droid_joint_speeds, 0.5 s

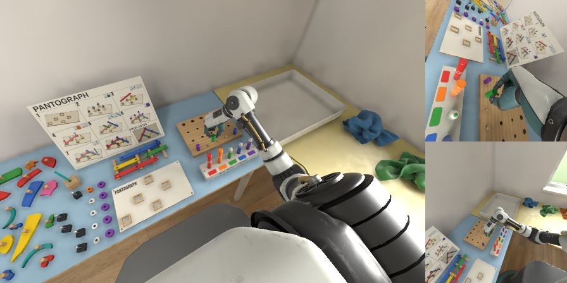R joints 14 28 110 60 -93 -43, 444 -257 128, 0 0 -100, 47 88 0, 4, tips 15 34 124, 15 62 125, 6 44 69, -10 40 61, -21 40 55. Torso joints 361. Base. Head -29 54. Camera 70 -39 702, 50 -28 -82, -48 -88 1

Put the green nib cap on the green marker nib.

[-0.30, 0.87, 0.35, 0.91, 0.28, -0.17, 1.00, 0.000, 0.000, 0.000, 0.000, 0.000, 0.000, 0.000, 0.001, -0.009, 0.000, 0.001, -0.006, -0.001, 0.002, -0.005, 0.000, 0.000, 0.000, 0.000, 0.00, 0.00]
